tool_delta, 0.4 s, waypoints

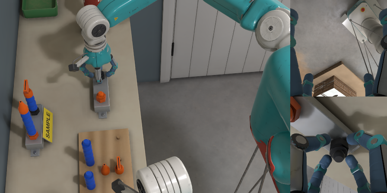R -135 1066 857, 0 100 0, -5 0 100, 35, tips 0 -24 123, 24 0 123, 0 24 123, -24 0 123. L 28 858 304, 0 100 0, -25 0 97, 126, tips 0 73 123, 73 0 123, 0 -73 123, -73 0 123. Base. Camera 1965, 0 81 59, 100 0 0

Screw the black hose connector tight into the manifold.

R500500500500500406490t500504500i495500500m500495500r505500500 L500500500 B500500500
